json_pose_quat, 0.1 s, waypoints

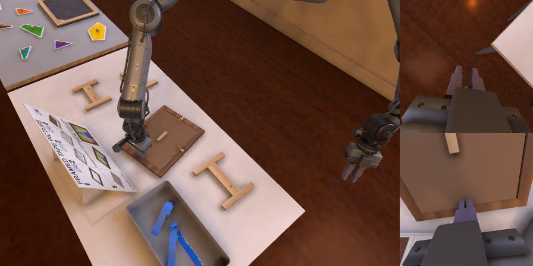R 462 -455 33, 0 0 -100, 46 89 0, 3. L 477 330 149, 37 -5 -93, -15 -99 -1, 20. Base. Camera 990 -163 960, -59 -6 -80, -17 99 4
{"right": {"position": [0.462, -0.455, 0.033], "rotation": [0.000, -0.236, -0.972, 0.001], "gripper": 0.003}, "left": {"position": [0.477, 0.330, 0.149], "rotation": [0.011, 0.979, -0.072, 0.190], "gripper": 0.020}, "base": [0.000, 0.000, 0.000]}

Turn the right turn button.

{"right": {"position": [0.463, -0.456, 0.033], "rotation": [-0.002, -0.235, -0.972, 0.002], "gripper": 0.020}, "left": {"position": [0.477, 0.329, 0.150]}}
